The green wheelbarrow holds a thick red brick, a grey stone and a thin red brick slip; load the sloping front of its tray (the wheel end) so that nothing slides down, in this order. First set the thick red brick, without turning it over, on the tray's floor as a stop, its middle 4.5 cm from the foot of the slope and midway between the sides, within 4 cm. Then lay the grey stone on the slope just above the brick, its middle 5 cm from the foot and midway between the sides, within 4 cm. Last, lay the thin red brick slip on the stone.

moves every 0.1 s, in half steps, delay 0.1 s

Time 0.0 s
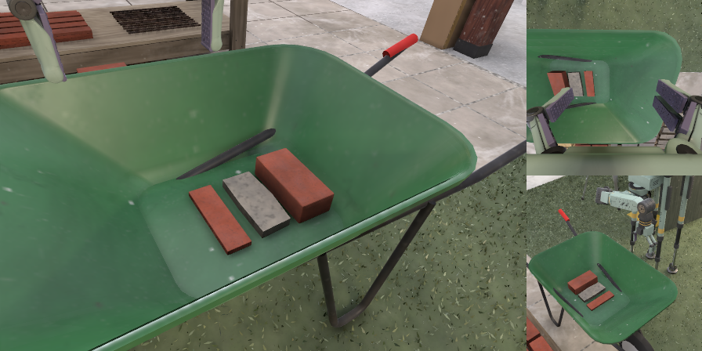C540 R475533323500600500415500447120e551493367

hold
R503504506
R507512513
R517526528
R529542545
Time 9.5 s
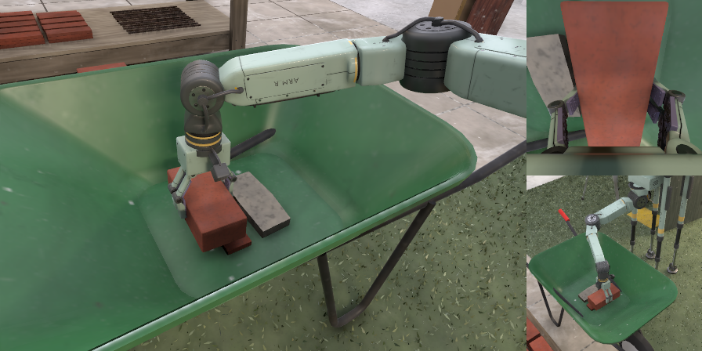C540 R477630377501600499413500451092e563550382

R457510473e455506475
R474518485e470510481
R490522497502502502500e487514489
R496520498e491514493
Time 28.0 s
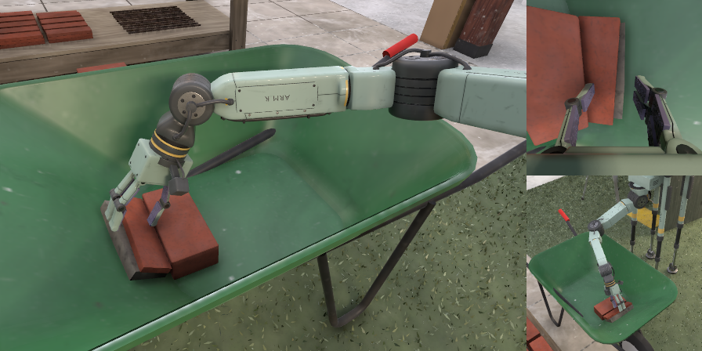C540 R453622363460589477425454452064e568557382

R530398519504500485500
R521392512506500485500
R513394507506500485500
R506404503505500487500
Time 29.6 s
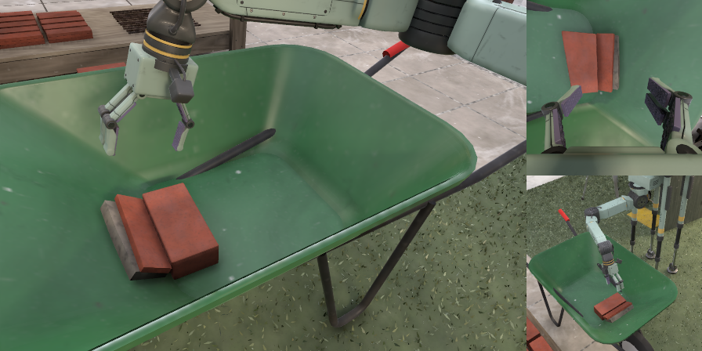C540 R459587366473595484419469450100e566534385

done
